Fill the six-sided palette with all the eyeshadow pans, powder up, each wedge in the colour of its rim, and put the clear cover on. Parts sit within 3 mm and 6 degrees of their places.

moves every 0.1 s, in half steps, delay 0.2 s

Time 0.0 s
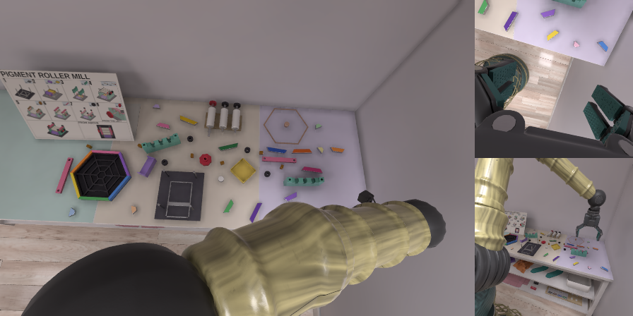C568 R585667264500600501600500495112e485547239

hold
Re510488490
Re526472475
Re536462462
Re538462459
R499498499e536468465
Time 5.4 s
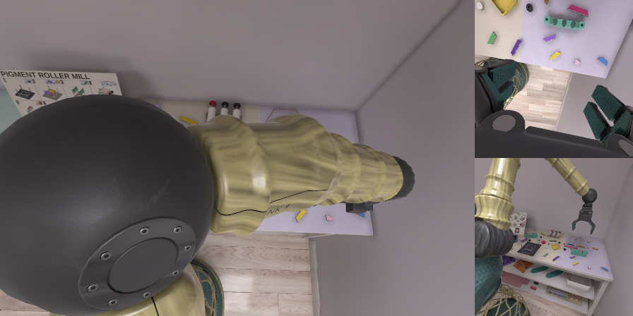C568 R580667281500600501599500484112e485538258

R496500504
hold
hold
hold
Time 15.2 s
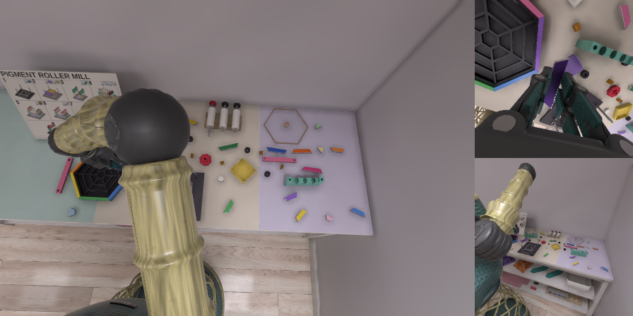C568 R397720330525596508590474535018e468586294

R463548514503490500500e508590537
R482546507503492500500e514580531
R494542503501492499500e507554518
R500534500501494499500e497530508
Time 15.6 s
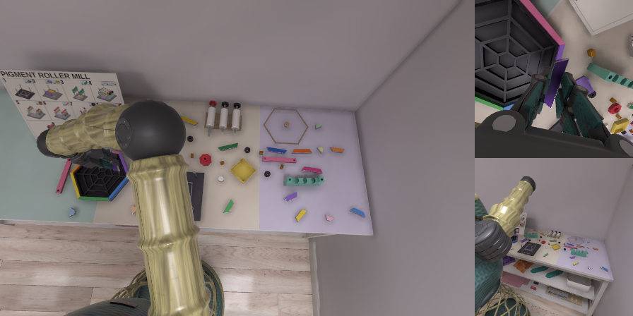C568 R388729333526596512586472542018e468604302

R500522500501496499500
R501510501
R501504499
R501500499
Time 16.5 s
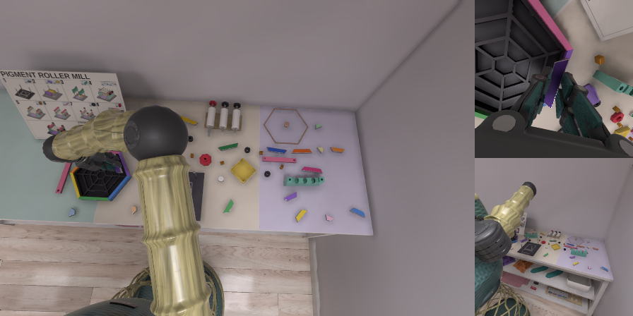C568 R388735333526596514584471545018e467608303

R497526500e511538511
R499524501e508532509
R499522499e503526506
R499516499500500500510
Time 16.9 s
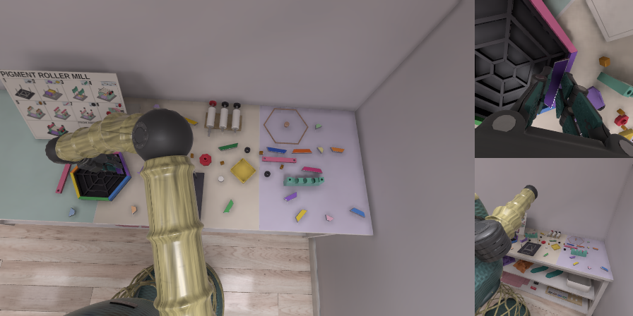C568 R387739333526596514585471544018e469615305

R500508497500500500506
R501502499
hold
hold
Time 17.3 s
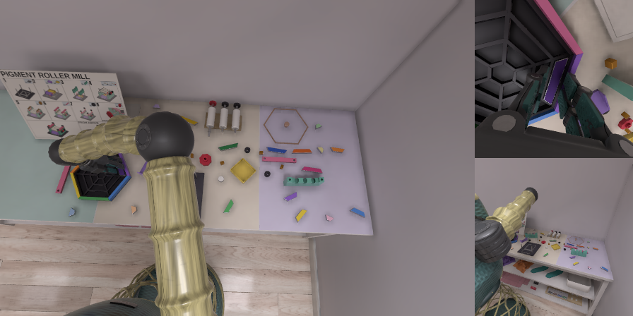C568 R387742333526596514585471544024e469617305

hold
R504474501500498500500
R513446501499494501505e530462496
R541434504497490503500e564450496
R574438509497486503500e588448495
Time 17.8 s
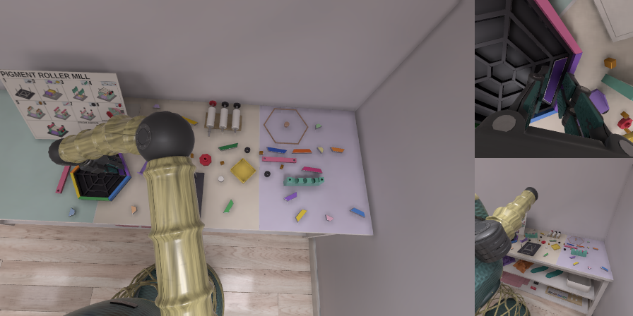C568 R388738333525596514585471545024e471613305

R595452513499484504500e603454493
R602468512497484503500e610468492
R606480513497484503500e608476489
R606488513497484503500e606480485
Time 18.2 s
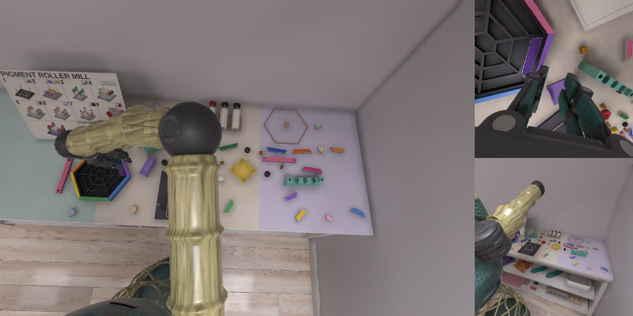C568 R404726335521597515580474554029e492604303

R609494513496484504500e606486482
R609498513494484503500e605490478
R607500515496484501500e602494475
R607500512497484503500e601498471
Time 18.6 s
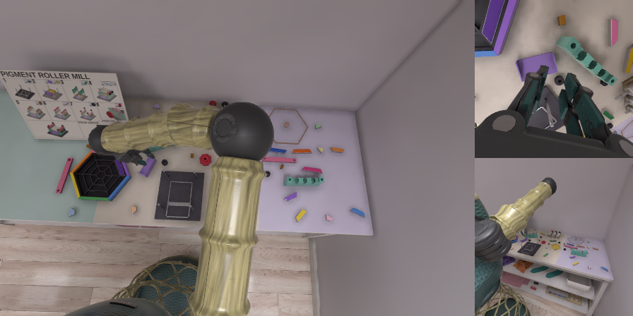C568 R427724338516597515573477564029e515600299

R606500513497484503500e599498466
R609500513496482501500e596502464
R609500513496482501500e594504461
R609500513497484503500e592504457
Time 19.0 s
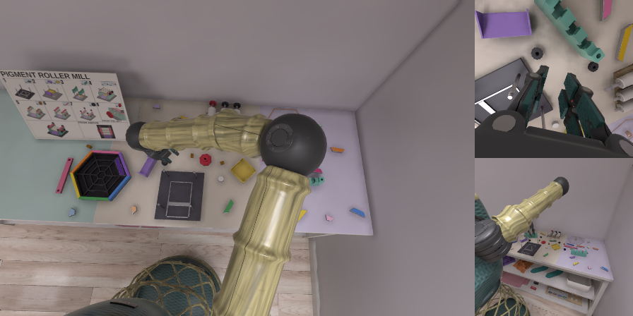C568 R451724341513598515565480573029e537600292

R606502513497484503500e588508455
R606500513497484503500e584510454
R607500515496484501500e581510451
R607500515496484501500e575514451
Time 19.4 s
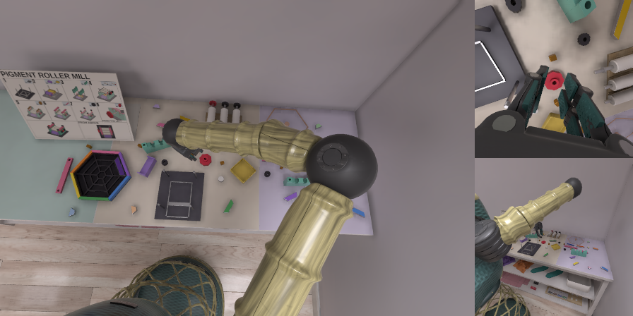C568 R474724344508599514556484582029e557601282

R606500513497484500500e571514449
R606500513497484500500e565512449
R609502513496484501500e562516449
R607500515496484501500e560518449
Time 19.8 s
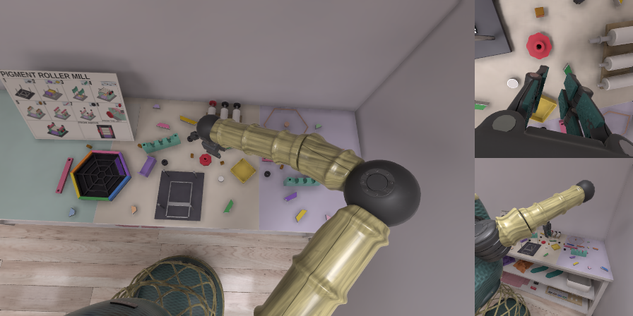C568 R497725347506599512545487588029e573604271

R607500515496484501500e555520451
R606500513497484500500e548522455
R607502512497484500500e544520456
R606502513497484500500e538520459
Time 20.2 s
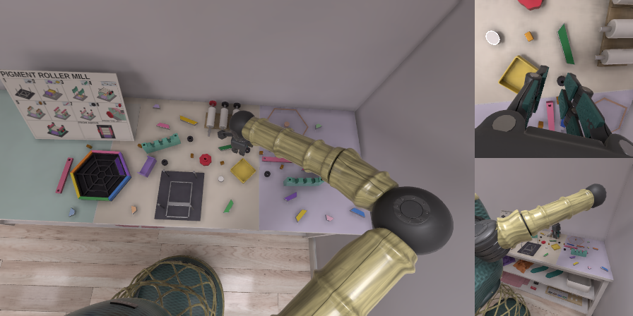C568 R521725350503600509535490593029e585609260

R607500515496484501500e534520463
R609502513494484500500e531522466
R607502515496482499500e526522472
R605504515497482500500e521522476
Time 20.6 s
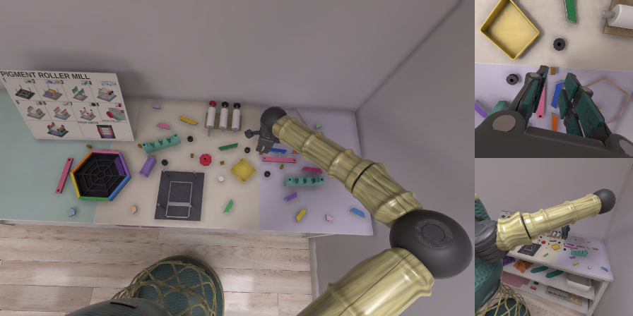C568 R545725353501600506523494597029e593614252

R605506515497484500500e518524482
R599510512496486499500e513524490
R589516510496486499500e510526493
R578518510499488499500
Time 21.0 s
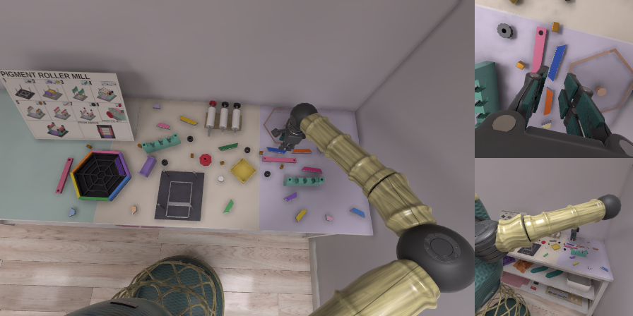C568 R568726355499600503510497599029e597619248

R562526509499490499500
R547530507499490499500
R525538503499492499500
R508536500499494499500
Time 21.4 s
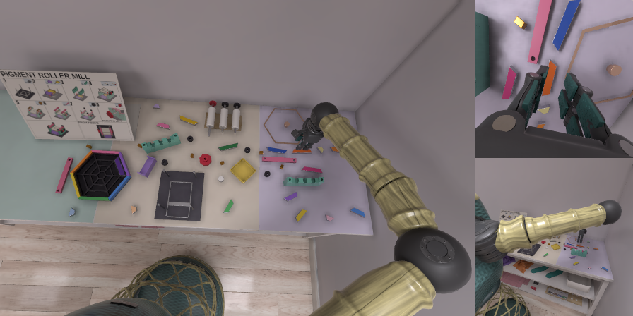C568 R584731357499600501502499600029e597624249

R500528500499496499500
R497520500500496500500
R499510499
hold
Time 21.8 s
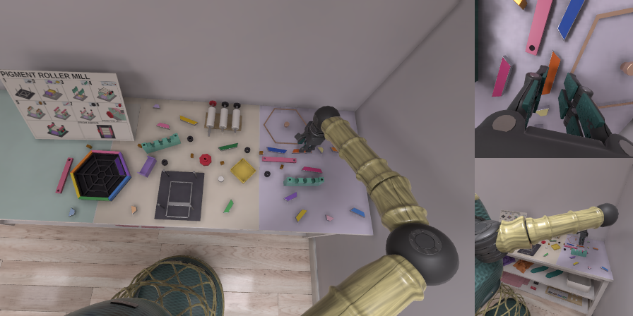C568 R586739358499600500497500600029e596627251

hold
hold
hold
hold
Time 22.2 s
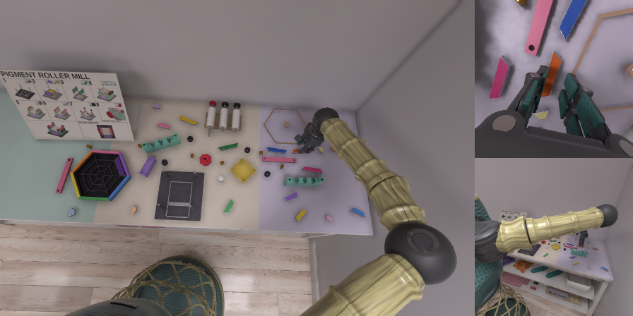C568 R586739357499600500497500600029e597627251

hold
R497498500
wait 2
R499498499
hold
R499504496
R499512490500502497500e504508496
R497520489
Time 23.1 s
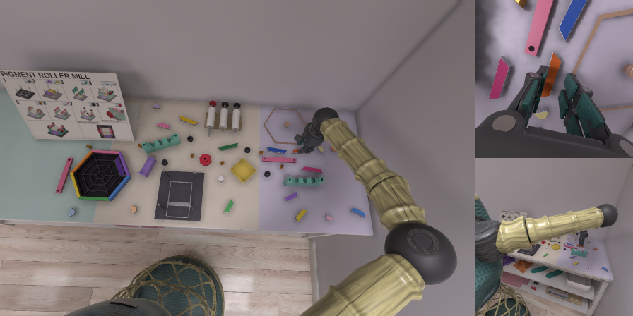C568 R586740357499600500497500600029e597627251

R499522493
R499518499
R500512500
R499506499
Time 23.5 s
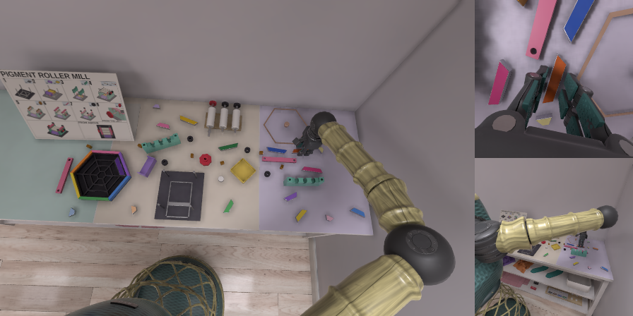C568 R586744356500600500498500600029e597629250

hold
hold
R499498501500500500483
hold
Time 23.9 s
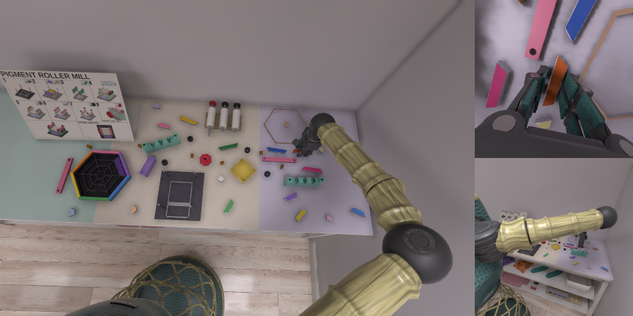C568 R586745355500600500498500600029e597630251

hold
hold
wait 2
R494470500500504500490
R484442499499510499500
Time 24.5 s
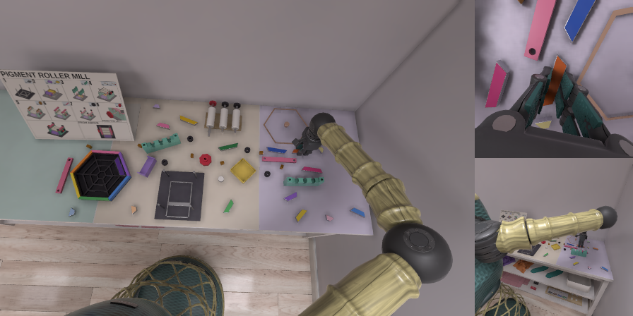C568 R586745356500600500498500600018e597630251

R459422496497518500500e500460492
R429422491496526501500e496458496
R410434491494528500500e489456503
R398450491494528500500e480460517
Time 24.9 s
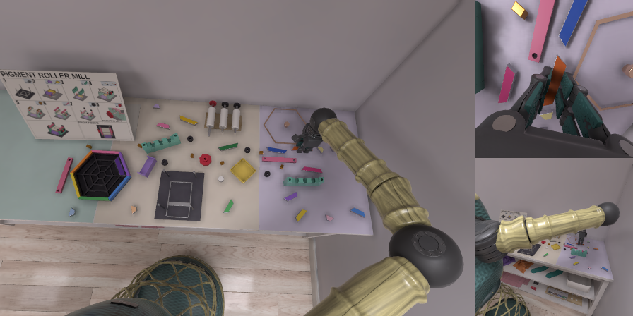C568 R580733355500600499508501600018e597621249

R391462490496528501500e476464524
R390468488494528503500e476470524
R388474487494528503500e472472528
R387478488494530503500e469474531
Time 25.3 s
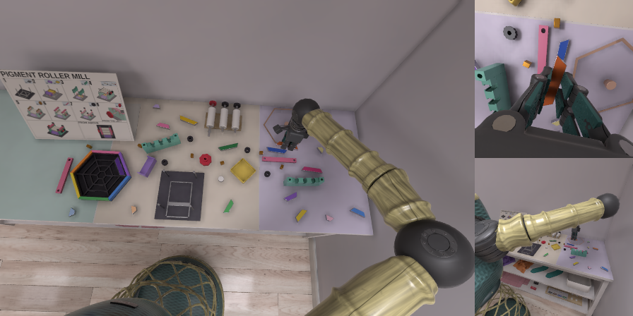C568 R558723353500600496528504596018e592613253

R385484490496530501500e467478532
R385486490497528503500e464480535
R387488488497528503500e462478535
R387488488496528504500e460480537
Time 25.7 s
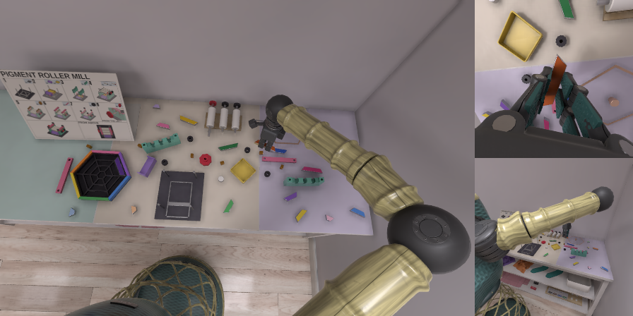C568 R534719351497600493549507587018e585608260

R385492490496528504500e457484539
R385494490496528504500e453484541
R387496488497528503500e452484539
R386496487497530503500e449484539
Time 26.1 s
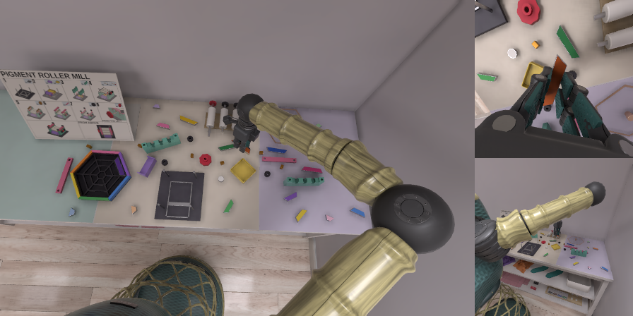C568 R510717348494599492565510575018e575604268

R384496488499530504500e446484539
R385496490499528504500e443486539
R385496490497528506500e440488539
R387498488497528506500e438488539
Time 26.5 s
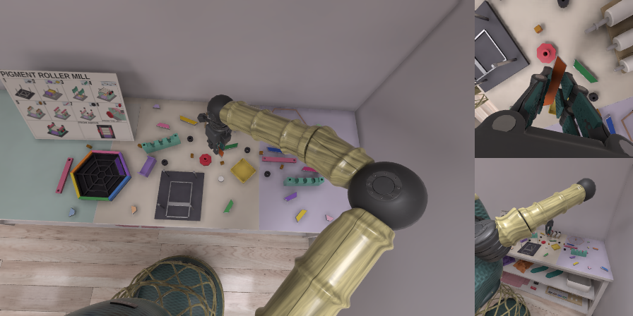C568 R485716346490599492580513559018e563600277

R387500488499528504500e435486536
R387498488499528504500e431486535
R387498488499528504500e426486534
R385498490500530506500e422482532
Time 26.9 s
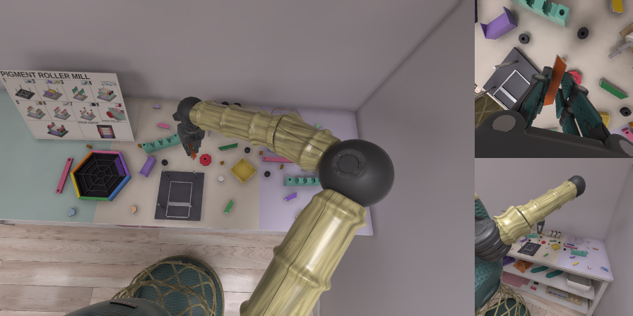C568 R460716344486599493590516541018e549597285

R387500491500528506500e421484531
R387498491499528504500e416488529
R388500490499528504500e412486525
R388502490501528504500e408482521
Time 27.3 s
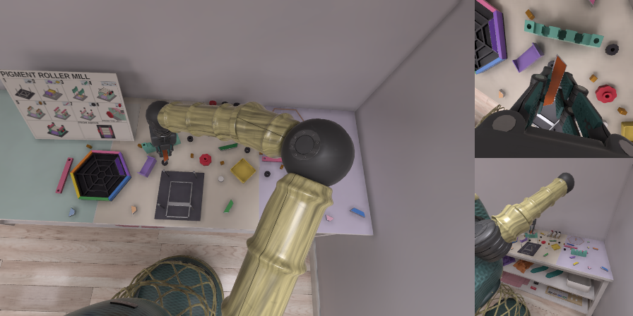C568 R436716341481598496596519520018e531594292

R385504490501530504500e402482518
R388504490501528504500e398482514
R388506490501528504500e394484509
R390508491501528504500e391486507
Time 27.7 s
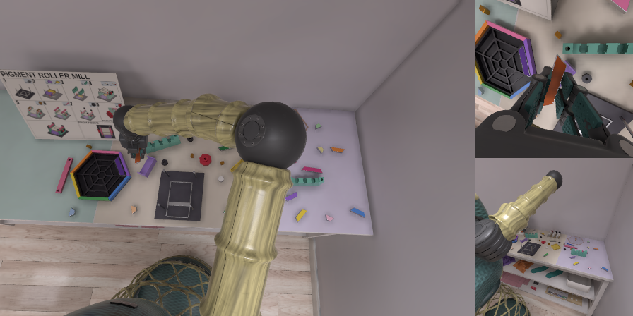C568 R411716339478598500598522499018e509590297

R388512490501528504500e385486501
R388514490503528506500e383488495
R390518491503528506500e380492490
R395520491501528504500e381496485
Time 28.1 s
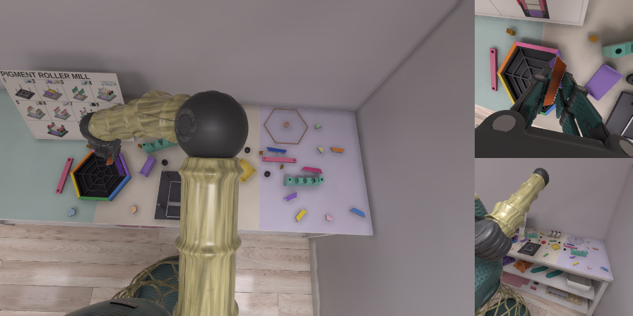C568 R387719337476597505595525479018e484588297

R405526493501526504500e395508488
R418532494503522503500e421526497
R436538495503518503500e450542507
R456542496503516503500e472550514
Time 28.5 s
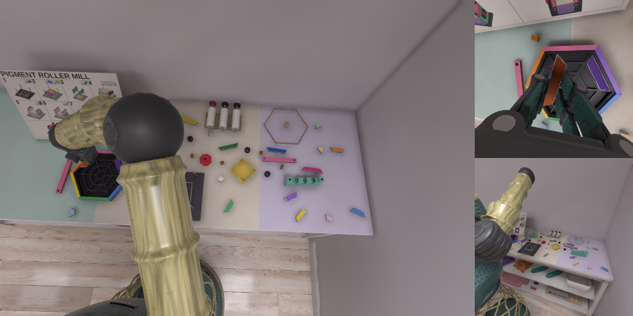C568 R365724335475596511588527461018e462590295

R477542500503514503500e489548517
R492540500503512503500e497540514
R499532501501508501500e503530511
R500524500501506501500e503522508
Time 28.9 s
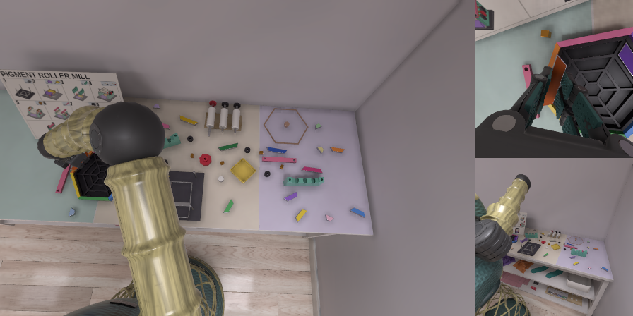C568 R357733334475596515582529451018e459600298

Re501510504
R501504499
hold
hold
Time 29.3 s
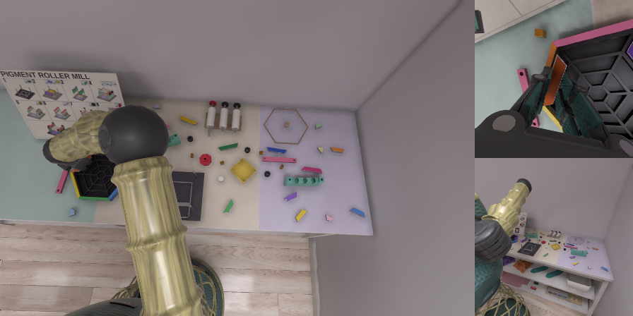C568 R357737334475595517580530449018e459603300

hold
hold
hold
R501500501
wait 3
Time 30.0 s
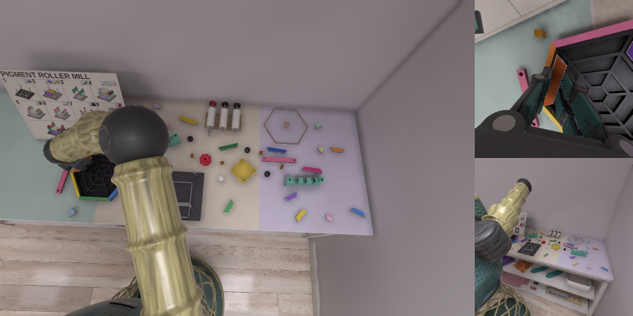C568 R357737334475595517580530449018e459603300

R500510500499500499500e501514504
R499520499e507528510
R499522499e508532511
R500516500500500500510e508524509
R500510497500500500506e506516506
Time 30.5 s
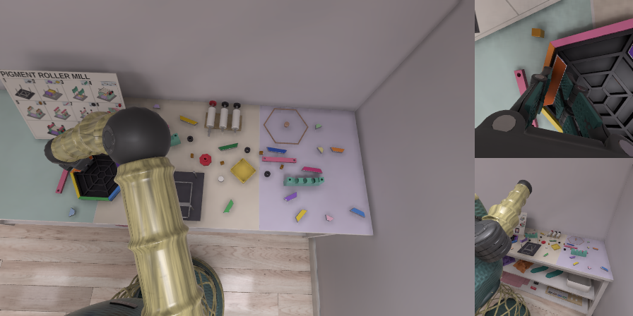C568 R357740334475596516580529448018e460608301

hold
R500500500
hold
hold
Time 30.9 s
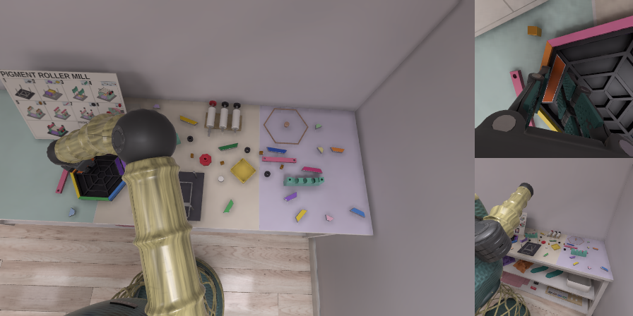C568 R357742334475596516580529448024e461610302

hold
R507474501500502500500e530502507
R520448503499506499508e552490507
R555440510497510497500e564466502
R583446513496512496500e569452496
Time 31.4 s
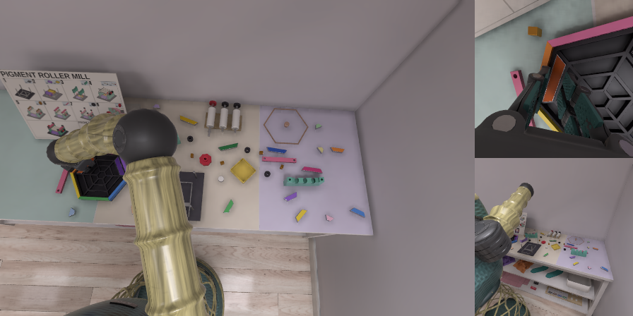C568 R358738335476596516580529447024e466609303

R600460519497514494500e576454495
R607472520497516494500e579462495
R610482520494516494500e581468493
R612486519494514494500e579474492
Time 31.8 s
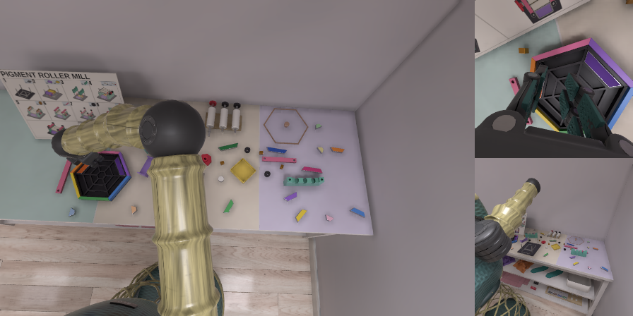C568 R376728338480597517575526440032e482599302

R610490517494514494500e578480490
R612492519496516496500e576482489
R610496520496516496500e575486488
R613498520494516494500e575488485
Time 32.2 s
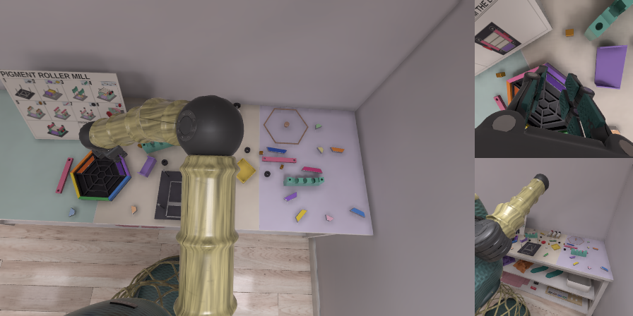C568 R400725342485598515569521431032e499594300

R612498519494514494500e572492485
R612500519494514494500e574494483
R609500519496516496500e571498483
R610502520496516496500e571500481
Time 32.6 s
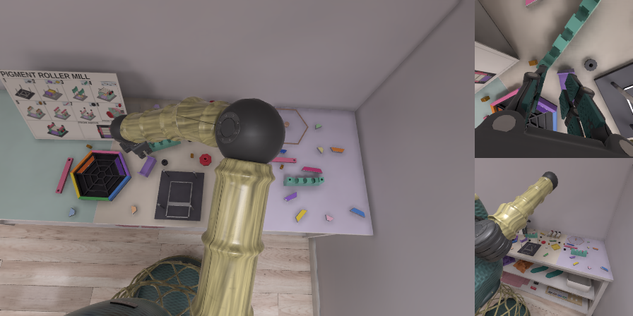C568 R424725346490599513561517423032e516592296

R609502519494514497500e569502479
R609504519493514496500e567504479
R610504520494516494500e565506478
R610506520496516496500e564508476
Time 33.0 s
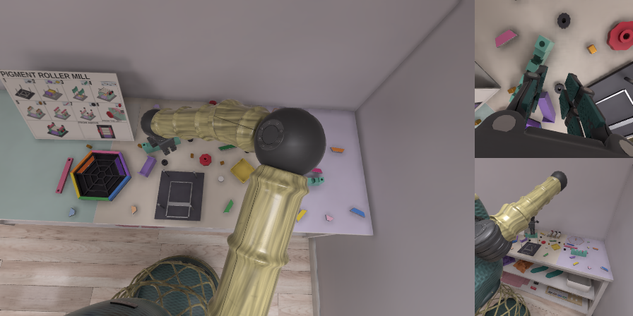C568 R448725350493599510552512416032e531593292

R610506520494516497500e565510475
R609506519494514497500e559514478
R607510517494514497500e554514478
R602514517496514496500e547514479
